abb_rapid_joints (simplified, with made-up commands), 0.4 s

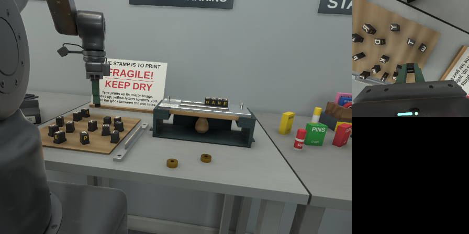R joints -19 48 83 0 50 -95, 579 110 73, 0 0 -100, 91 41 0, 18. Torso joints 468. Base. Camera -85 -207 251, 95 8 -31, 10 -99 6
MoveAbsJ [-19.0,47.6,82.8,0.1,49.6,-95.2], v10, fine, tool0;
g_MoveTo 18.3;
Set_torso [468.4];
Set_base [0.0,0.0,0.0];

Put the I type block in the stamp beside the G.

MoveAbsJ [-10.0,41.0,83.3,0.2,55.8,-97.7], v300, fine, tool0;
g_MoveTo 12.2;
